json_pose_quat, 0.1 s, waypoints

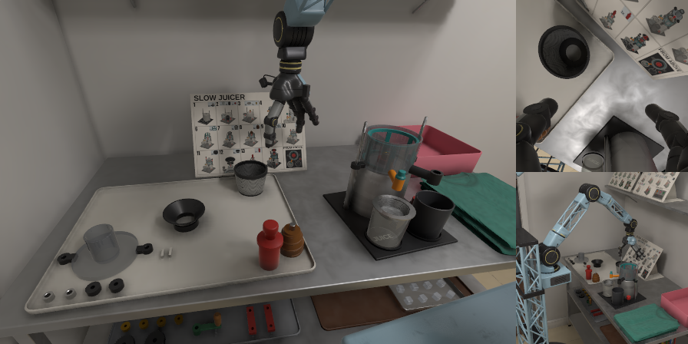R 772 43 202, 0 0 -100, 53 -85 0, 125, tips 0 -75 176, 30 124 158, 0 73 179, -30 124 158. Camera 83 333 500, 83 -24 -51, -28 -96 1
{"arm": {"position": [0.772, 0.043, 0.202], "rotation": [0.001, -0.962, -0.274, 0.001], "gripper": 0.125, "thumb": [0.000, -0.075, 0.176], "index": [0.030, 0.124, 0.158], "middle": [0.000, 0.073, 0.179], "ring": [-0.030, 0.124, 0.158]}}

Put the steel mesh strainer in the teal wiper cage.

{"arm": {"position": [0.781, 0.117, 0.166], "rotation": [-0.002, -0.961, -0.275, -0.001], "gripper": 0.126, "thumb": [0.000, -0.074, 0.176], "index": [0.030, 0.125, 0.157], "middle": [0.000, 0.074, 0.179], "ring": [-0.030, 0.125, 0.157]}}
